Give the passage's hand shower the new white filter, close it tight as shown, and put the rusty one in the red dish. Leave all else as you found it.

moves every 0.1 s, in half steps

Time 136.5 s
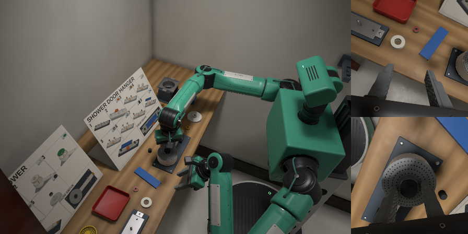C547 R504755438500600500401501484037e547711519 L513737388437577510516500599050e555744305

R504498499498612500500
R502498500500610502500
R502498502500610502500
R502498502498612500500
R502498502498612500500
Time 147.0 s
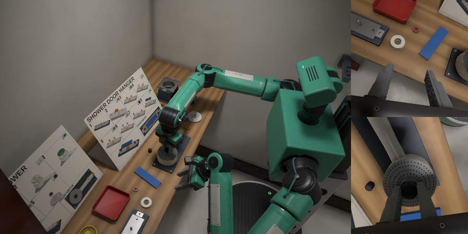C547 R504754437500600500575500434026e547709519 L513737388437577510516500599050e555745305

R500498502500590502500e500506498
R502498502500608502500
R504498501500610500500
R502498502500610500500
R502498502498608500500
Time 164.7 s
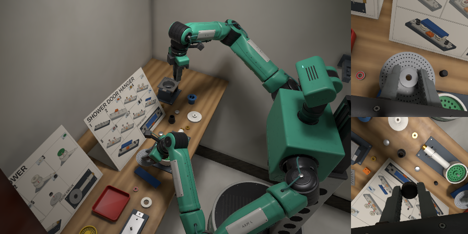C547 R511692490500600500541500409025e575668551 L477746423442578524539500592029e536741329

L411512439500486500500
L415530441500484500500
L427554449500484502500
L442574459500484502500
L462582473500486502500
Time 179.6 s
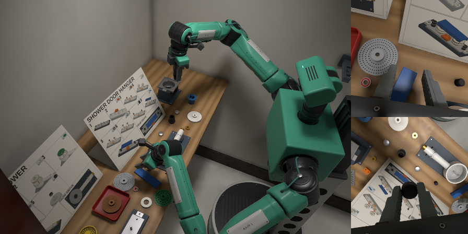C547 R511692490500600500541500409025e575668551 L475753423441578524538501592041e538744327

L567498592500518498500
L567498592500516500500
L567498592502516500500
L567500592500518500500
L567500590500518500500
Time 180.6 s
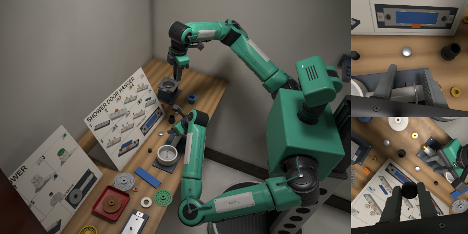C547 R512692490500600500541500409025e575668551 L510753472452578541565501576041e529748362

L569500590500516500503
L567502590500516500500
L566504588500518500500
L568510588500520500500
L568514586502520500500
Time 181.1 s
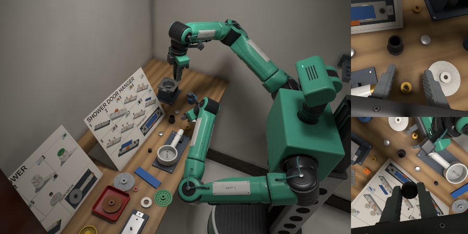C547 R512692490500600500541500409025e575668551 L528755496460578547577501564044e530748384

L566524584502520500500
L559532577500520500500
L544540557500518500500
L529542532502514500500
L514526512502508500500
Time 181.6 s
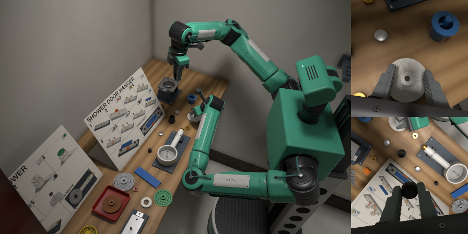C547 R512692491500600500541500409025e575668551 L540765511467578553586501551044e534751397

L506508501
hold
hold
hold
hold
L499498496
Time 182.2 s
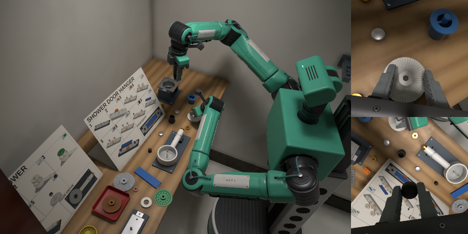C547 R512692490500600500541500409025e575668551 L540765512468578553586501551044e535752397

hold
L501498496
hold
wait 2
L497510496500500500494
L495520497
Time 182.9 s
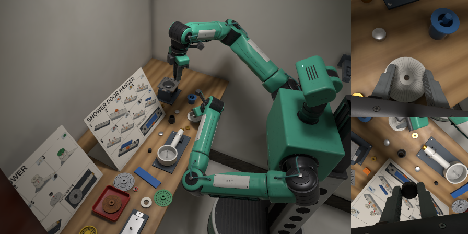C547 R512692490500600500541500409025e575668551 L540766511468578553586501551042e535753396

L497516496
hold
hold
L502498498500500498463
hold
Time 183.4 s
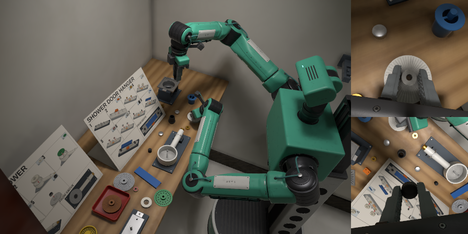C547 R512692490500600500541500409025e575668551 L539769511468579553586500551023e535754395

hold
hold
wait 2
L499470494502496500500
L494440489502492500500
L486420472500486502500
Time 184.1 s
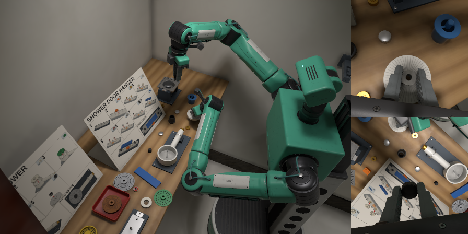C547 R512692490500600500541500409025e575668551 L538761509467578553584499554022e534751396

L479418452498482502500
L469426432500480500500
L461442419500480500500
L456460411500482500500
L455472407500482500500
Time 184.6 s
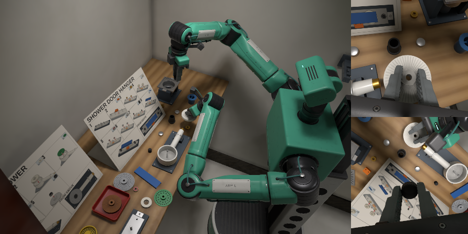C547 R511692490500600500541500409025e575668551 L528745490457578546573500568022e529744386

L453484403500482500500
L452490401498484500500
L454496401498484500500
L454498401500484500500e507510414
L452500402500486500500e513514414
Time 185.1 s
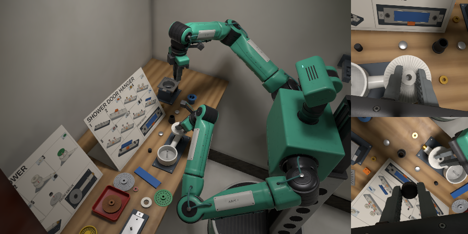C547 R512692490500600500541500409025e575668551 L515744464451578539562500578022e528744364

L453502403500486500500
L455504403500484502500
L457506407500484502500
L465512424498486500500
L474514445498488500500
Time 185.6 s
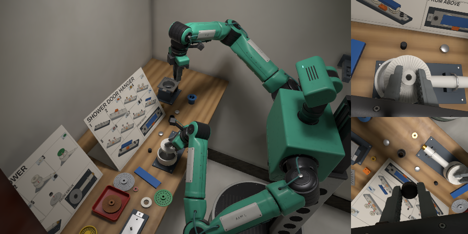C547 R512692490500600500541500409025e575668551 L504746441446578532551500586022e533746342

L488510471
hold
L502498500
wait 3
L502498502
hold
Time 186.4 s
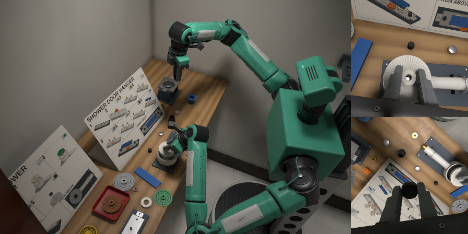C547 R511692490500600500541500409025e575668551 L502747439445578531550500587022e534747339

hold
hold
L502512500
L502528500
L502548500
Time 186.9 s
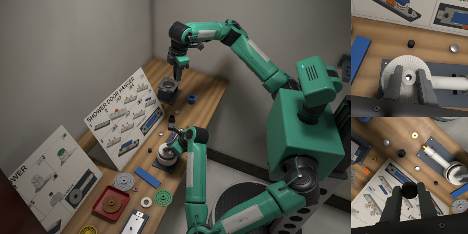C547 R512692490500600500541500409025e575668551 L502751439445578531550500587022e535748338

L502560500
L502558500
L502544500
L502524500
hold
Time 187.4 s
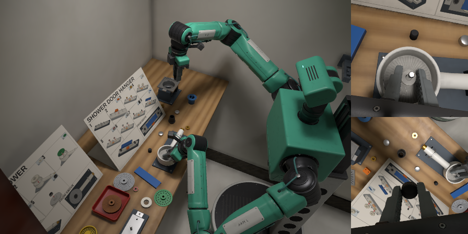C547 R512692490500600500541500409025e575668551 L502762439445577531550500587022e539755336

hold
hold
L502502500500500498516
L502500500
L502496500
L502486500
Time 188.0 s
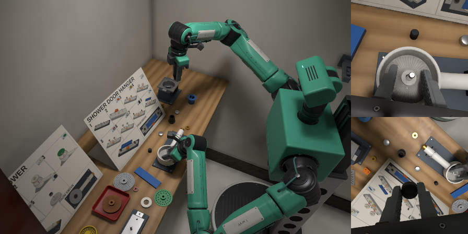C547 R511692490500600500541500409025e575668551 L502762439446578531550500587038e539755336

L502458500
L501428494
L499428464500492500500
L497446432500486498503
L495470406500484498500
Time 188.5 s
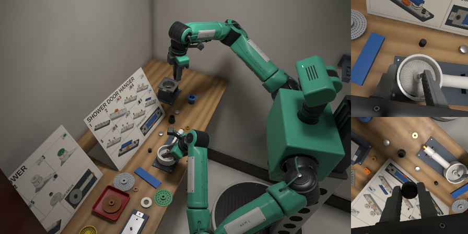C547 R511692490500600500541500409025e575668551 L501748429444578528544499590041e537748333

L496486396500484498500
L495500392498482498500
L494508394498484498500
L495522400498484498500
L495536406500482498503
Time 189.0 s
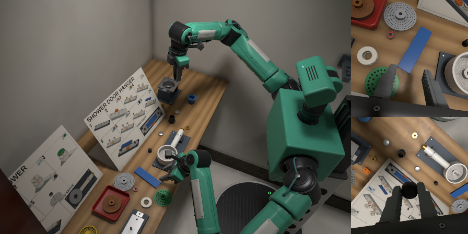C547 R512692490500600500541500409025e575668551 L499751401442580518529500596041e550745311

L497560422500480498500
L498576442498480498500
L500574468498484498500
L500558486498490498500
L501532496
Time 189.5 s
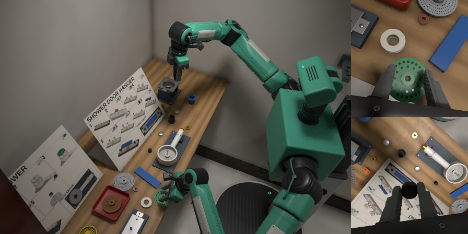C547 R511692490500600500541500409025e575668551 L499768390442581510516500599044e561749301

L504510499500498500500
hold
L502496502
hold
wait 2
L500496502
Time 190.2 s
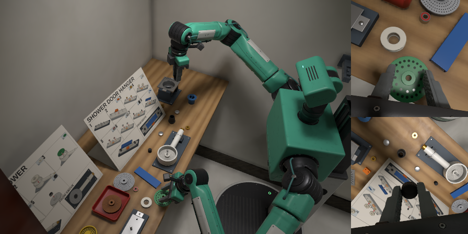C547 R511692490500600500541500409025e575668551 L499769390442581509516500599044e562750301

hold
L502498502
hold
hold
L502510500500500502494
L502520500
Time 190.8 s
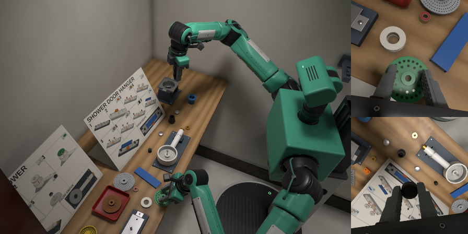C547 R511692490500600500541500409025e575668551 L499770391441580510516500599038e562750301

L504514499
hold
L502498502
L502498502498500502462
hold
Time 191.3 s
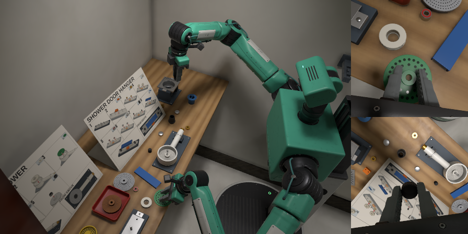C547 R511692490500600500541500409025e575668551 L499771391440580509516500599023e563751301

L502498500500500500500
hold
hold
hold
L503466506500504500500e488484502
L502434512500510500500
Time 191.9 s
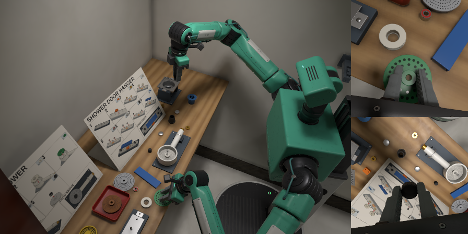C547 R511692490500600500541500409025e575668551 L499769391441580510517500599023e562750300

L504410528500514500500
L506404548500518500500
L506416574500520500500
L507438594500520500500
L509464608500520500500
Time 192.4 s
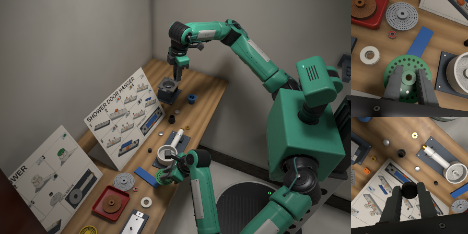C547 R511692490500600500541500409025e575668551 L500748406443580519533500595023e548744313

L509484614502518500500
L510496618502516500500
L511504614500516500500
L509512594500514502500
L507518566502512502500
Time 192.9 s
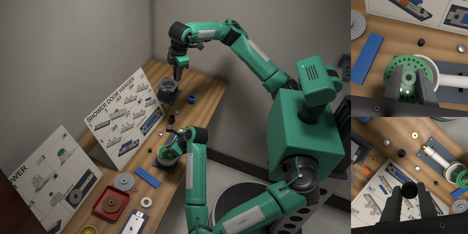C547 R511692490500600500541500409025e575668551 L502748435447580527546501589023e535746337

L504512532
L503504510
hold
hold
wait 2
L502498498
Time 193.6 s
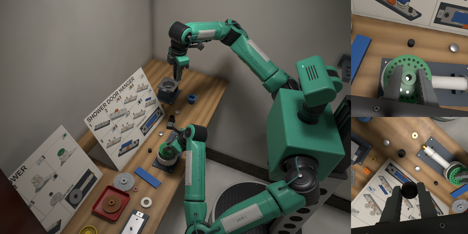C547 R512692490500600500541500409025e575668551 L502749439448580530549500587023e534748340

L503498495
hold
hold
hold
L500502502
L500508502
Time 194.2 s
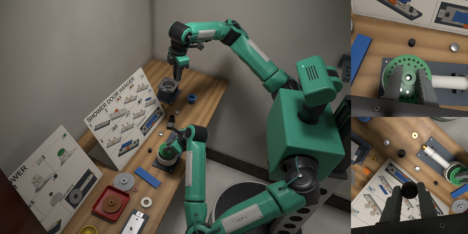C547 R512692490500600500541500409025e575668551 L502750439448580530549500587023e534748339

L502522500
L502534500
L502540500
L502538500
L502526500
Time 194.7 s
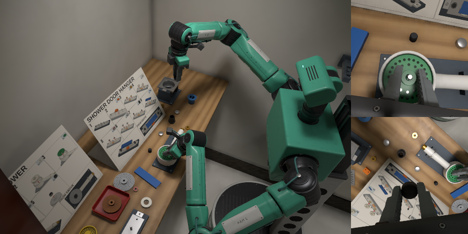C547 R512692490500600500541500409025e575668551 L502759439448580530549500587023e537752338

hold
hold
L502500500498500498515
L502498500
hold
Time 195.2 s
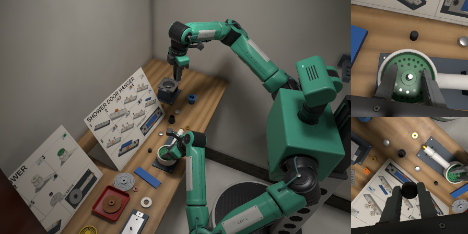C547 R511692490500600500541500409025e575668551 L502760439448580529549500587038e537753338

L502490500
L502468500
L497448496502500500503
L467450476502496502500
L433466453500490502500
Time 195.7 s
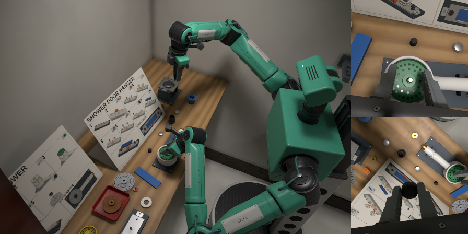C547 R512692490500600500541500409025e575668551 L499751437447580529548500588041e535749338

L415480441500486502500
L411492437500486502504
L409498438500488502500
L409502438500488502500
L411510437500486502500
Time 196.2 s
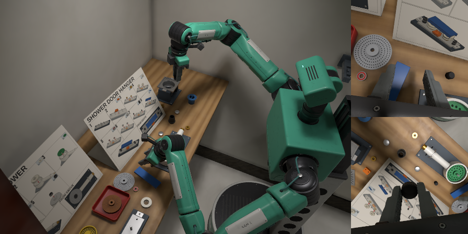C547 R511692490500600500541500409025e575668551 L475750421444580523537500593045e537745330

L413522439500484502504
L424544446501484504500
L437564454501484504500
L461568469500486502500
L482560486498490502500
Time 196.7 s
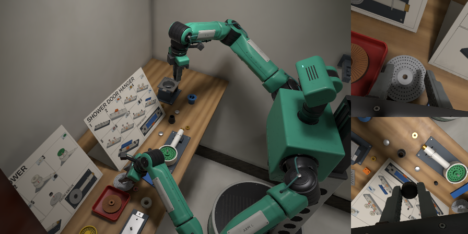C547 R511692490500600500541500409025e575668551 L456762409440579515524500597049e540748327

L497536496
hold
hold
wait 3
L502498502
hold
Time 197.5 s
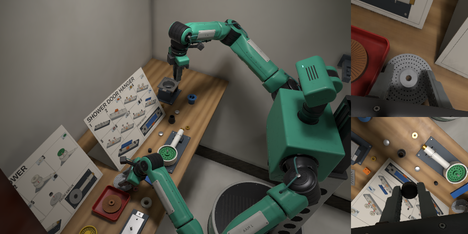C547 R511692490500600500541500409025e575668551 L455767408439578513522501598049e541750327

L502498502
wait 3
L502508500502500500496
L502518500502500502500
L502514498
hold
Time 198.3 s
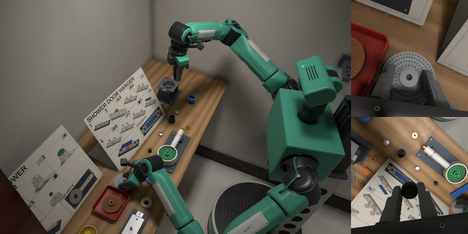C547 R511692490500600500541500409025e575668551 L455770408439578514522500598045e542751327

hold
L502498502500500500460
L502498502500500500460
L502498502500500500471
hold
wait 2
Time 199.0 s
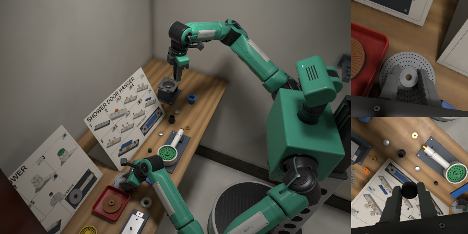C547 R511692490500600500541500409025e575668551 L455770408439578514522500598029e542751327

L502470502500502500500
L507440505500506500500
L522414515500510500500
L538408525500512500500
L555418537500514500500
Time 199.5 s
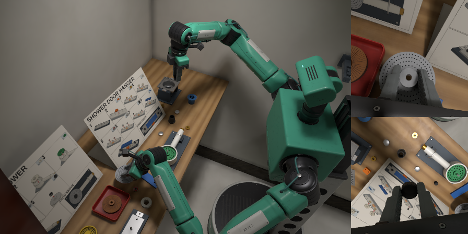C547 R511692490500600500541500409025e575668551 L459754411440578518528500596029e539745327

L571438547500516500500
L584460555500514500500
L589476559500512498500
L593490560500512498500
L593498562500512500500
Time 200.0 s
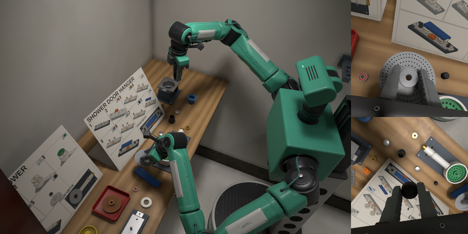C547 R512692490500600500541500409025e575668551 L481744425442578525540500592029e536744331

L593504560500512500500e490508530
L589508559500512498500
L573512547500510498500
L553516535500508500500
L528512516
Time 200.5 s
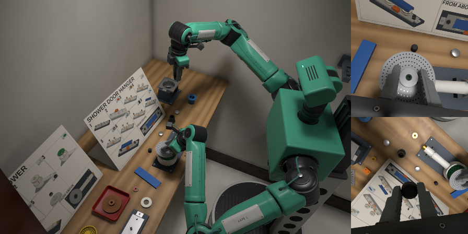C547 R512692490500600500541500409025e575668551 L501747438445578530548500588029e534746338

L511504505
hold
hold
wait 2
L502512500
L502526500
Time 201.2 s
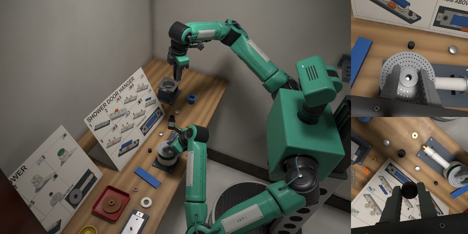C547 R512692490500600500541500409025e575668551 L502749439445578531549500587029e535748338

L502534500
L504532499
L504520499
L502506500
hold
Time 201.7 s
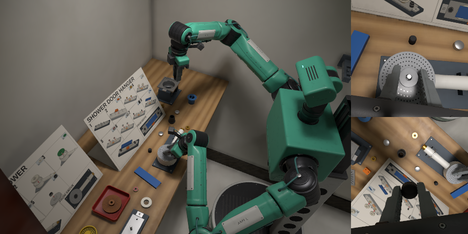C547 R512692490500600500541500409025e575668551 L502756439445578531549500587029e537751337

hold
L502498500500500500516
R501502496
R499518480500496500500 L502496500
R499538462500490500500 L504490497
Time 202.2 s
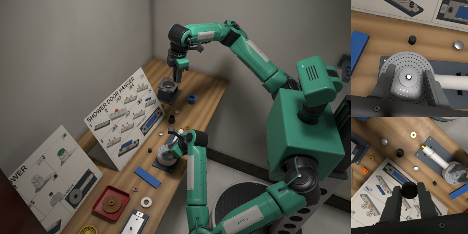C547 R511695488500600500543500410025e574668551 L503755439445578531549500587045e537751337

R494556442500486500500 L511468488
R493566430500484500500 L521448473500496500500
R492572426500484500500 L524444442500490500500
R494572426500484502500e463528463 L526452412500484500500
R492572426500482502500e464526460 L524468392500480500500
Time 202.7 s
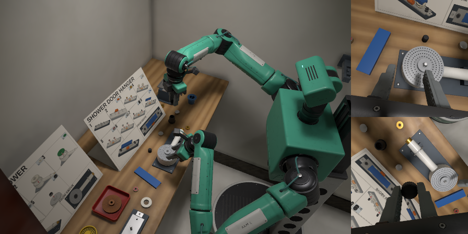C547 R509714469500600500556500417025e565675543 L507744424443578526541500591045e537746330

R494572426500482500500 L521482384500476500500
R492574426498484500500 L518490382500476500500
R492574428498484500500 L517490389500476500500
R492572428500482500500 L515490405498480500500
R493572430500482502500 L513492430498484500500
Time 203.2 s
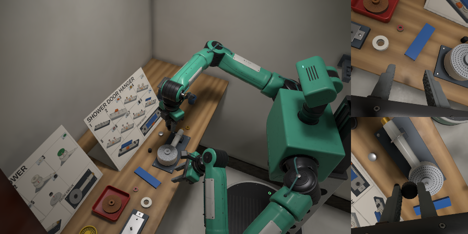C547 R506734449501600500569500427025e555684530 L511741396438577514522500597045e551741307

R491576433498484502500 L509496460
R494576440498484500500e475538451
R496568458500486500500
R499554476500490502500
R501530492498494502500
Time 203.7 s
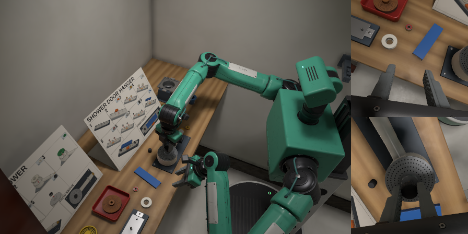C547 R504752437500600500577500436025e549693519 L512741393438577513520500598045e554740303

R504508499
hold
hold
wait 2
R500498502
hold
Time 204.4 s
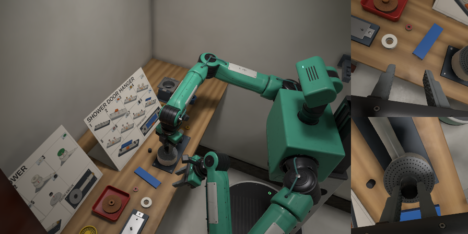C547 R504752437500600500577500437025e549694519 L512741393438577513520500598045e554740303

hold
hold
R502500502502500500500
R505502503
R505506503
R502508502500508500500
